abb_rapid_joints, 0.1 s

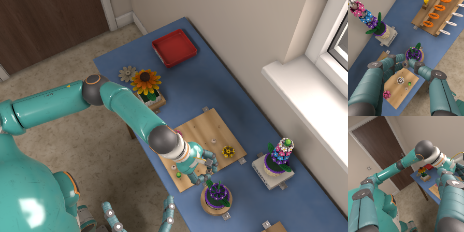R joints 25 59 52 136 -50 67 -76, 311 -222 1218, 35 93 -7, 83 -35 -43, 126, tips 0 -75 146, 12 74 147, -12 74 147. L joints 109 16 -57 78 -117 83 -71, 536 -193 1017, 39 -34 -85, -85 -48 -20, 8, tips 0 14 145, 12 -9 145, -12 -13 147. Torso joints 431. Base. Camera 304 -453 2014, 22 42 -88, 83 -55 -5
T_ROB_R: MoveAbsJ [24.8,58.6,51.9,135.7,-50.0,67.2,-75.7], vmax, fine, tool0;
T_ROB_R: g_MoveTo 126.1;
T_ROB_R: Set_thumb [0.0,-74.9,145.6];
T_ROB_R: Set_index [11.5,73.6,146.7];
T_ROB_R: Set_middle [-11.5,73.6,146.7];
T_ROB_L: MoveAbsJ [108.9,15.7,-56.7,78.4,-116.9,83.0,-71.3], vmax, fine, tool0;
T_ROB_L: g_MoveTo 8.5;
T_ROB_L: Set_thumb [0.0,14.1,145.2];
T_ROB_L: Set_index [11.5,-9.5,145.5];
T_ROB_L: Set_middle [-11.5,-13.4,146.9];
Set_torso [430.7];
Set_base [0.0,0.0,0.0];

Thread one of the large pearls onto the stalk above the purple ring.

T_ROB_R: MoveAbsJ [24.9,58.7,51.9,135.8,-50.1,67.1,-75.7], vmax, fine, tool0;
T_ROB_L: MoveAbsJ [111.5,12.8,-56.2,72.8,-116.1,81.9,-73.5], vmax, fine, tool0;
T_ROB_L: g_MoveTo 0.0;
T_ROB_L: Set_thumb [0.0,10.5,143.8];
T_ROB_L: Set_index [11.5,-9.1,145.5];
T_ROB_L: Set_middle [-11.5,-6.7,144.7];
Set_base [0.2,0.2,0.0];
